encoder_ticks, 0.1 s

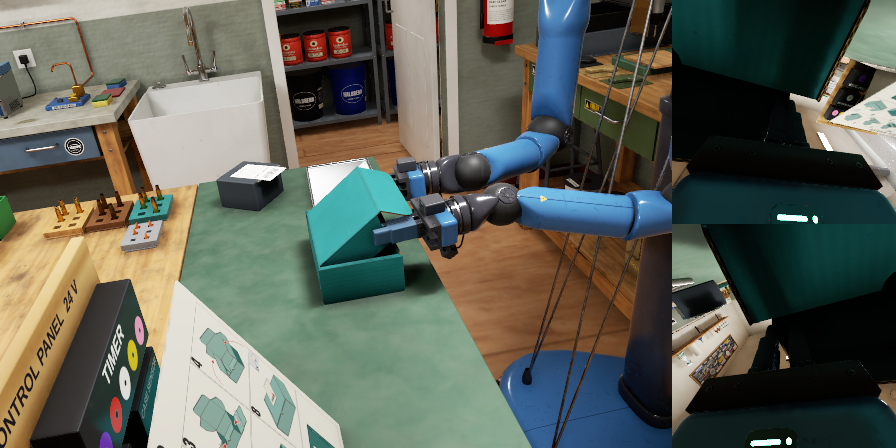R joints -35 0 101 -75 -44 79, 590 -39 1010, 99 -12 -4, 13 98 12, 18. L joints -13 -8 109 -52 -21 57, 599 158 1011, 100 6 -4, -6 99 -12, 2. Torso joints 694. Base. Camera 765 1008 1493, -10 -88 -46, -98 17 -11
1647,2044,3201,1191,1546,2943,18,1897,1957,3293,1461,1806,2698,2,694,0,0,2048

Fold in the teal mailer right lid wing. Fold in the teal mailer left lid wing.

1647,2003,3253,1231,1569,2863,18,1897,1958,3292,1472,1802,2689,0,693,0,0,2048
